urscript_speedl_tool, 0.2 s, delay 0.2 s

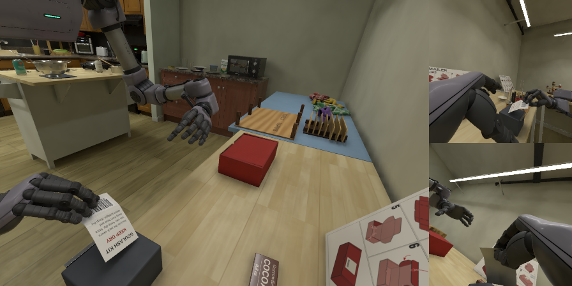R -210 268 270, 87 41 28, 41 -91 7, 0, tips 15 41 123, 21 51 125, 5 53 124, -11 47 120, -28 49 110. L -89 220 485, -56 51 -65, -42 51 75, 96, tips 15 12 123, 26 -105 125, 5 -106 126, -16 -106 122, -39 -101 104. Base. Camera 1241, 3 44 90, 100 -7 0

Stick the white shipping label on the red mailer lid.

speedl(in_tool([0.145, 0.094, 0.134, -0.20, -0.03, 0.53]), a=5) # right
rq_move(254) # right
set_thumb([0.000, 0.000, 0.000]) # right
set_index([0.000, 0.000, 0.000]) # right
set_middle([0.000, 0.000, 0.000]) # right
set_ring([0.000, 0.000, 0.000]) # right
set_little([0.000, 0.000, 0.000]) # right
speedl(in_tool([0.000, 0.000, 0.000, 0.00, 0.00, 0.00]), a=5) # left
rq_move(0) # left
set_thumb([0.000, 0.000, 0.000]) # left
set_index([0.000, 0.000, 0.000]) # left
set_middle([0.000, 0.000, 0.000]) # left
set_ring([0.000, 0.000, 0.000]) # left
set_little([0.000, 0.000, 0.000]) # left
set_base([0.000, 0.000, 0.00])
